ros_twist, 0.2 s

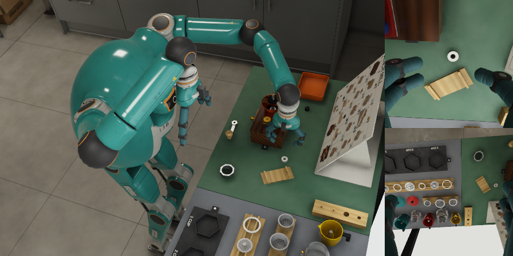R 375 -206 471, 1 0 -100, 0 100 0, 126, tips 0 -75 146, 12 74 147, -12 74 147. L 550 89 96, -3 0 -100, 100 1 -3, 61, tips 0 40 139, 12 -38 140, -12 -38 140. Base. Camera 789 -893 1352, -35 56 -75, 91 40 -12

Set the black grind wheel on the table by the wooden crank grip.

right_twist: {linear: {x: 0.000, y: 0.000, z: 0.000}, angular: {x: 0.00, y: 0.00, z: 0.00}}
right_gripper: {position: 0.126}
right_thumb: {thumb_x: 0.000, thumb_y: 0.000, thumb_z: 0.000}
right_index: {index_x: 0.000, index_y: 0.000, index_z: 0.000}
right_middle: {middle_x: 0.000, middle_y: 0.000, middle_z: 0.000}
left_twist: {linear: {x: -0.046, y: 0.074, z: 0.206}, angular: {x: 0.00, y: 0.00, z: 0.00}}
left_gripper: {position: 0.062}
left_thumb: {thumb_x: 0.000, thumb_y: 0.000, thumb_z: 0.000}
left_index: {index_x: 0.000, index_y: 0.000, index_z: 0.000}
left_middle: {middle_x: 0.000, middle_y: 0.000, middle_z: 0.000}
cmd_vel: {linear: {x: 0.000, y: 0.000}, angular: {z: 0.00}}
